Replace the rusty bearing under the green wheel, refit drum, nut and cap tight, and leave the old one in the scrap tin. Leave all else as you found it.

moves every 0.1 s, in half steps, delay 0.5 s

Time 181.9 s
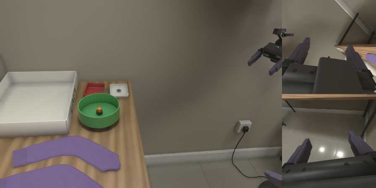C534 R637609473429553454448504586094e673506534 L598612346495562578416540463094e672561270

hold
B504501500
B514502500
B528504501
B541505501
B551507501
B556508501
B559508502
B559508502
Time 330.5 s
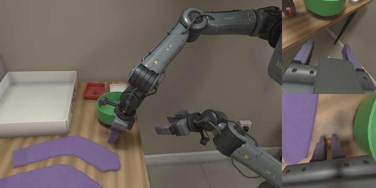C534 R482659409466594504513500599017e550561456 L532650420435557551562500579075e633642337

R505462582500486500500
R504482586500486500500e512472585
R502498588500486500500e515484582
R504520576498488499500e512502570
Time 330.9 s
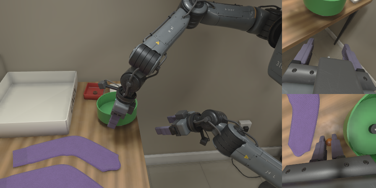C534 R482643414466594504510500599017e549550464 L532650420435557551562500579075e633642337

R503540561498490499500
R501544534500494500500
R500536510
R500520500e496518502
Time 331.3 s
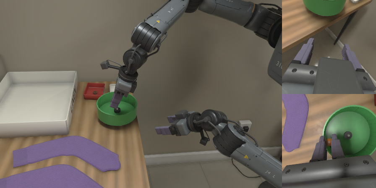C534 R483634431465594500500500600017e551541484 L532650420435557551562499579075e633642337

hold
hold
hold
R501506498
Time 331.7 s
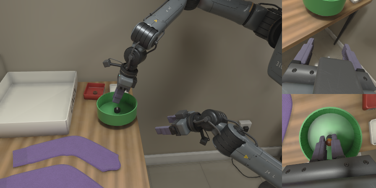C534 R483641445466594497493501600017e552543495 L532650420435557551562499579075e632643337

R501512498502500501500e497516500
R500514500e496522502
R500514500e496522502
R500512500
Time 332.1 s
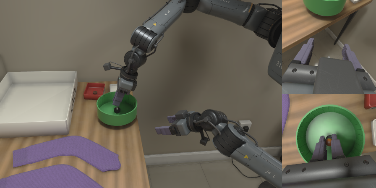C534 R483644445466594497493500600017e552545496 L532650420435557551562500579075e633642337

R500512500
hold
hold
hold
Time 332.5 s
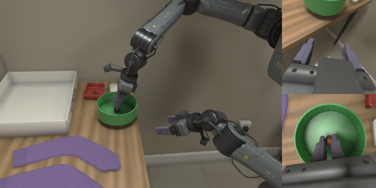C534 R483646445465594498493500600017e552548496 L532650420435557551562500579075e632642337

hold
R500508500
R500514500
R503516500
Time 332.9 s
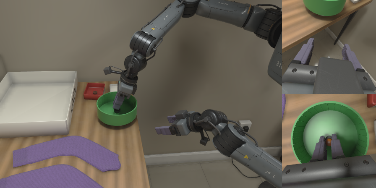C534 R483648445465594498493500600017e551550496 L532650420435557551562500579075e632642337

R504520501
R506526502
R509532502
R509534502
hold
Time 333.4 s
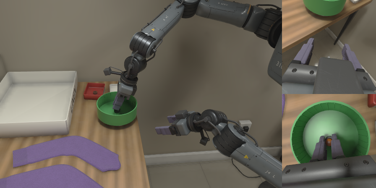C534 R483649445465594498493500600017e551551496 L532650420435557551562500579075e633642337

R509528502501500496500
hold
hold
R507522501
